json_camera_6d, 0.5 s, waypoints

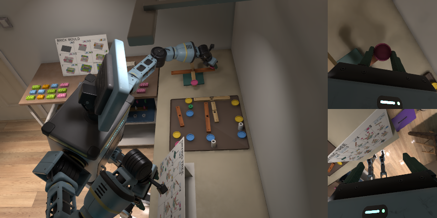R -54 302 909, 13 65 75, -39 73 -56, 110. L 348 -307 1764, 46 27 85, 67 52 -53, 47. Base. Camera 1274, -12 -65 -75
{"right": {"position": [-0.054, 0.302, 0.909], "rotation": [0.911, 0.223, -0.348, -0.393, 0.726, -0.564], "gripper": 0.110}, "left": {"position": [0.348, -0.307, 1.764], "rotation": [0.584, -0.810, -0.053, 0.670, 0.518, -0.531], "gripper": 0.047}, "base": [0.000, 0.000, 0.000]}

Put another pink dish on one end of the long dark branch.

{"right": {"position": [-0.054, 0.302, 0.908], "rotation": [0.911, 0.224, -0.348, -0.393, 0.726, -0.564], "gripper": 0.110}, "left": {"position": [0.349, -0.298, 1.774], "rotation": [0.584, -0.810, -0.053, 0.671, 0.518, -0.531], "gripper": 0.039}, "base": [0.000, 0.000, 0.000]}
